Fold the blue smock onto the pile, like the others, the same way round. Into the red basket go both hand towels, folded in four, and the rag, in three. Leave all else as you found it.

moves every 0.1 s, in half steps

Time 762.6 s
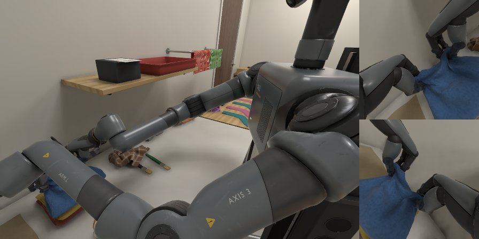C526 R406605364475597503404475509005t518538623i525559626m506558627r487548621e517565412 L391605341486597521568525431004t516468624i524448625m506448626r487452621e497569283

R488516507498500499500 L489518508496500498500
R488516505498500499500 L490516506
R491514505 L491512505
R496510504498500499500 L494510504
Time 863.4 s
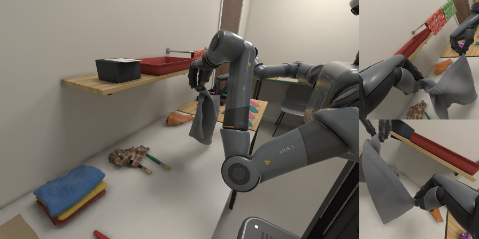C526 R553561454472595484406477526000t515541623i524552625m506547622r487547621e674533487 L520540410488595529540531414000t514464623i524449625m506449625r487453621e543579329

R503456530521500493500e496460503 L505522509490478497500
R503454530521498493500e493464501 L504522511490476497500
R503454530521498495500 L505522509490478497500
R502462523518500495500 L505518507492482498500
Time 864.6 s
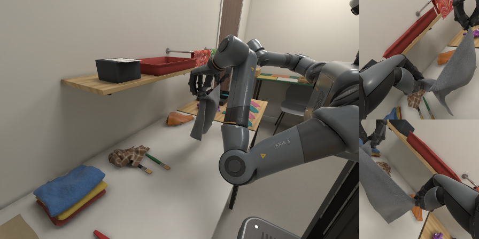C526 R554547463479598505405478520000t515542623i524552625m506547622r487547621e672525487 L521547412486598517559521422000t513464623i524449625m506449625r487453621e542578331

hold
hold
hold
hold
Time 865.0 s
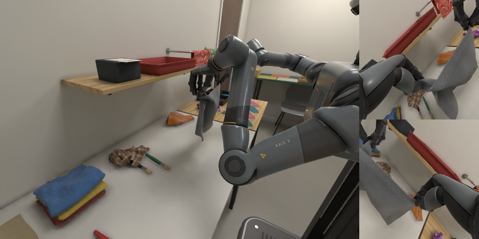C526 R554547463479598505405478520000t515542623i524552625m506547622r487547621e672525487 L521547412486598517559522422000t513464623i524449625m506449625r487453621e542578331

hold
hold
hold
hold
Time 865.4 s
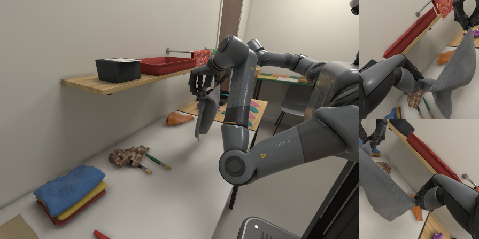C526 R554547463479598505405478520000t515542623i524552625m506547622r487547621e672525487 L521547412486598517559522422000t513464623i524449625m506449625r487453621e542578331

hold
hold
hold
hold
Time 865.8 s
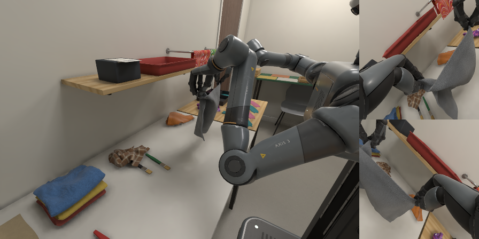C526 R554547463479598505405478520000t515542623i524552625m506547622r487547621e672525487 L521547412486598517559522422000t513464623i524449625m506449625r487453621e542578331

hold
hold
hold
hold
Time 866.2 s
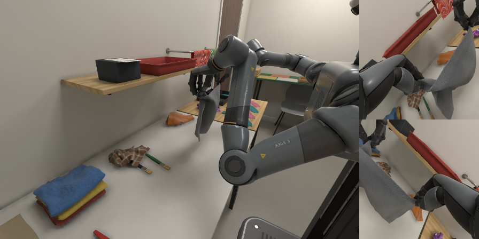C526 R554547463479598505405478520000t515542623i524552625m506547622r487547621e672525487 L521547412486598517559522422000t513464623i524449625m506449625r487453621e542578331

hold
hold
hold
hold
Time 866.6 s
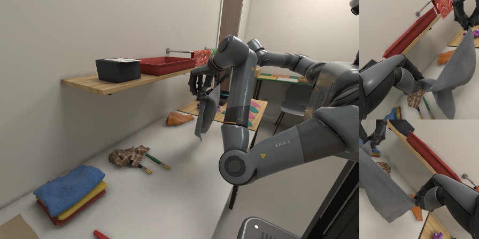C526 R554547463479598505405478520000t515542623i524552625m506547622r487547621e672525487 L521547412486598517559522422000t513464623i524449625m506449625r487453621e542578331

hold
hold
hold
hold
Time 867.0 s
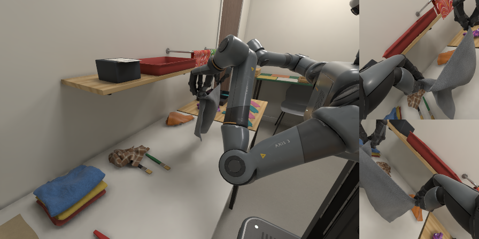C526 R554547463479598505405478520000t515542623i524552625m506547622r487547621e672525487 L521547412486598517559522422000t513464623i524449625m506449625r487453621e542578331

hold
hold
hold
hold
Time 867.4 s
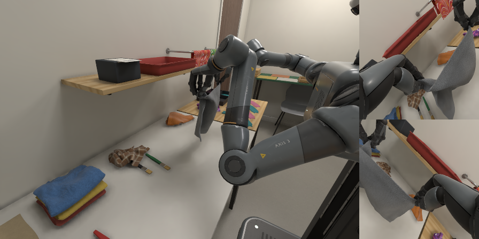C526 R554547463479598505405478520000t515542623i524552625m506547622r487547621e672525487 L521547412486598517559522422000t513464623i524449625m506449625r487453621e542578331

hold
hold
hold
hold
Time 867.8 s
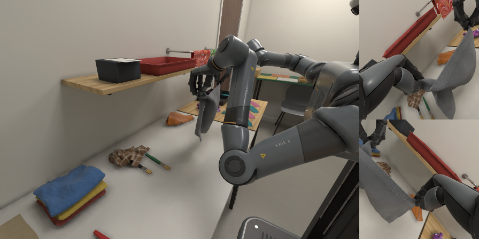C526 R554547463479598505405478520000t515542623i524552625m506547622r487547621e672525487 L521547412486598517559522422000t513464623i524449625m506449625r487453621e542578331

hold
hold
hold
hold
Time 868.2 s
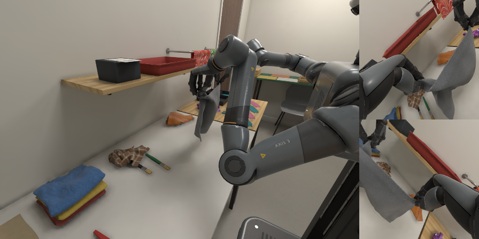C526 R554547463479598505405478520000t515542623i524552625m506547622r487547621e672525487 L521547412486598517559522422000t513464623i524449625m506449625r487453621e542578331

hold
hold
hold
hold
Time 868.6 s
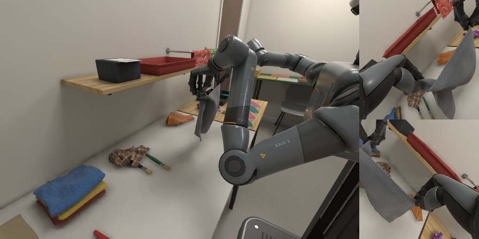C526 R554547463479598505405478520000t515542623i524552625m506547622r487547621e672525487 L521547412486598517559522422000t513464623i524449625m506449625r487453621e542578331

hold
hold
hold
hold
hold
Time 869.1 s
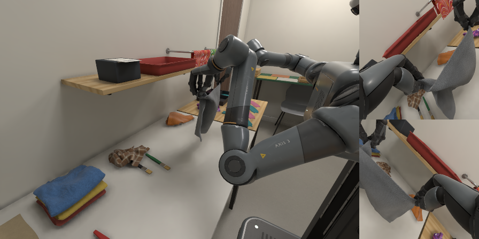C526 R554547463479598505405478520000t515542623i524552625m506547622r487547621e672525487 L521547412486598517559522422000t513464623i524449625m506449625r487453621e542578331

hold
hold
R500500500 L499502497502494501500
R501502503 L499502497502488501500
R501504503 L497504496500484500500
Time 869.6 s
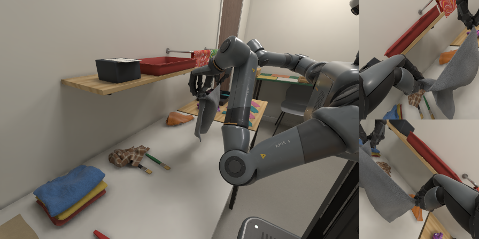C526 R554548463479598505405478520000t515542623i524552625m506547622r487547621e672525487 L521548412485597517564522426000t513464623i524449625m506449625r487453621e542578331

R502506505 L497504496500480500500
R502506505 L497504496501476503500
R502504505 L497504496501476503500
R502504505 L497506496502476501500
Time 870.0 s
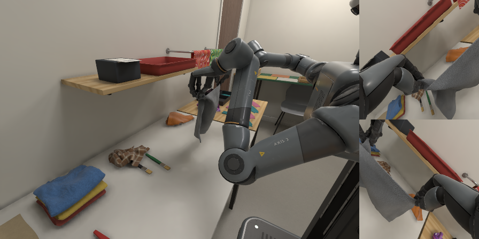C526 R554549465479598505405478520000t515542623i524552625m506547622r487547621e673525487 L520549411481597515575524438000t513464623i524449625m506449625r487453621e542578331

R502506505 L496506494502476501500
R502506505 L496504494501478503500
R502506505 L496504496499478502500
R502504505 L496504496500476500500
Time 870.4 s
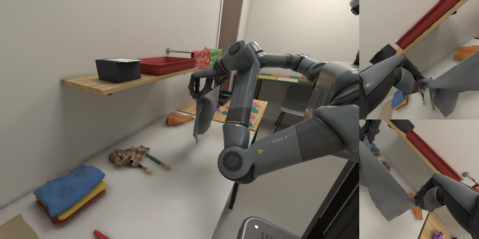C526 R554550466479598505405478521000t515542623i524552625m506547622r487547621e674525487 L519550410478597512584525452000t513464623i524450625m506449625r487453621e541577333

R502504505t508539477 L497506496502478501500e491488500
R500504504 L498504499501482503500e472468480
R501502503 L497502496499486502500e461452465
Le473464473
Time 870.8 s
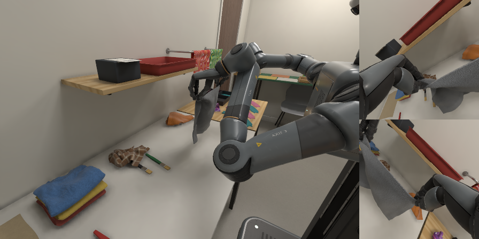C526 R555551467479598505405478521000t514542623i524552625m506547622r487547621e675525487 L519551409476597509589526463000t513464623i524450625m506449625r487453621e537571329

R500500500
hold
hold
hold
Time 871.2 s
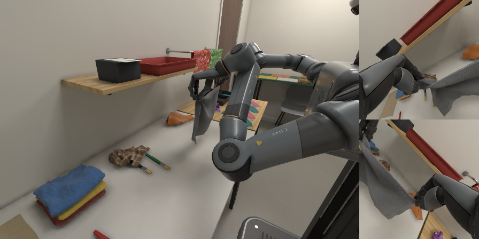C526 R555551467479598505405478521000t514542623i524552625m506547622r487547621e674525487 L519551409476597509589526463000t513464623i524450625m506449625r487453621e535569328

hold
hold
hold
hold
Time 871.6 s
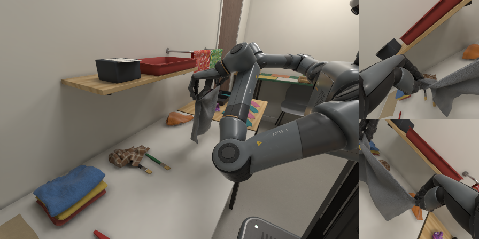C526 R555551467479598505405478521000t514542623i524552625m506547622r487547621e674525487 L519551409476597509589526463000t513464623i524450625m506449625r487453621e535569328

hold
hold
hold
hold
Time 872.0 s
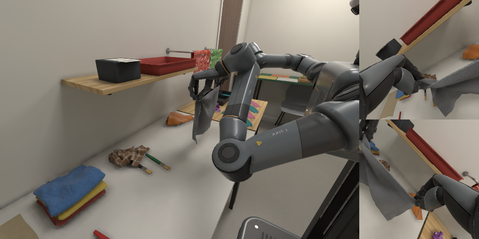C526 R555551467479598505405478521000t514542623i524552625m506547622r487547621e674525487 L519551409476597509589526463000t513464623i524450625m506449625r487453621e535569328

hold
hold
hold
hold
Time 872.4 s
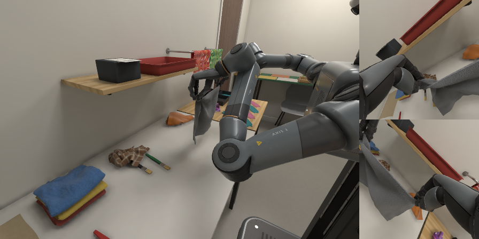C526 R555551467479598505405478521000t514542623i524552625m506547622r487547621e674525487 L519551409476597509589526463000t513464623i524450625m506449625r487453621e535569328

hold
hold
hold
hold
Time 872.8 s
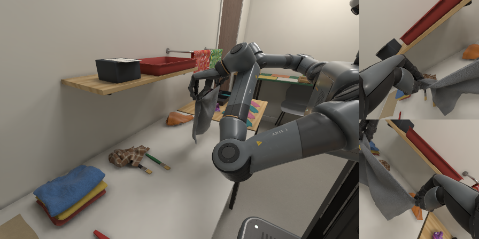C526 R555551467479598505405478521000t514542623i524552625m506547622r487547621e674525487 L519551409476597509589526463000t513464623i524450625m506449625r487453621e535569328

hold
hold
hold
hold
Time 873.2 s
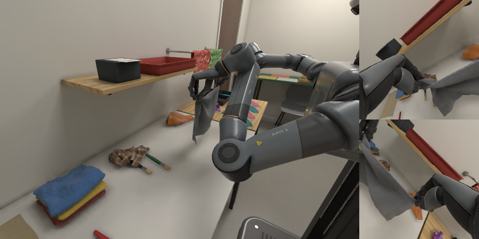C526 R555551467479598505405478521000t514542623i524552625m506547622r487547621e674525487 L519551409476597509589526463000t513464623i524450625m506449625r487453621e535569328

hold
hold
hold
hold
